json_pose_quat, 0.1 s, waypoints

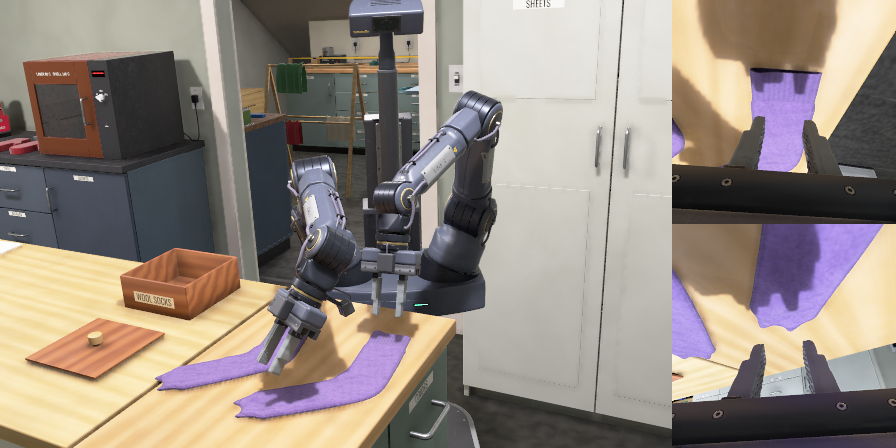R 728 -243 77, 34 -51 -79, 83 56 0, 36. L 530 -32 74, 32 -11 -94, 33 95 0, 36. Base. Camera 1780 -55 671, -95 -5 -31, -4 100 -6
{"right": {"position": [0.728, -0.243, 0.077], "rotation": [0.287, 0.444, 0.835, -0.152], "gripper": 0.036}, "left": {"position": [0.530, -0.032, 0.074], "rotation": [0.170, 0.162, 0.972, -0.028], "gripper": 0.036}, "base": [0.000, 0.000, 0.000]}

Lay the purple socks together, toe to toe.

{"right": {"position": [0.749, -0.268, 0.035]}, "left": {"position": [0.544, -0.038, 0.034], "rotation": [0.170, 0.136, 0.976, -0.024]}, "base": [0.000, 0.000, 0.001]}
